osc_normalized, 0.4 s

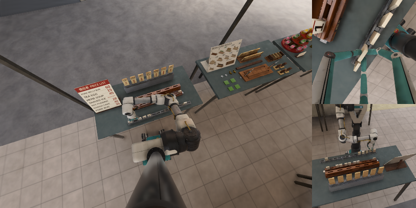R 324 158 91, 0 0 -100, -99 -13 0, 14, tips 0 -13 200, 11 6 199, -12 6 199. Base. Camera 31 -13 1159, 35 -7 -93, -20 -98 0

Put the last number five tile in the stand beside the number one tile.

[0.512, -0.131, 0.094, 0.000, 0.000, 0.000, 1.00, 0.000, 0.000, 0.000, 0.000, 0.000, 0.000, 0.000, 0.000, 0.000, 0.000, 0.000, 0.000]
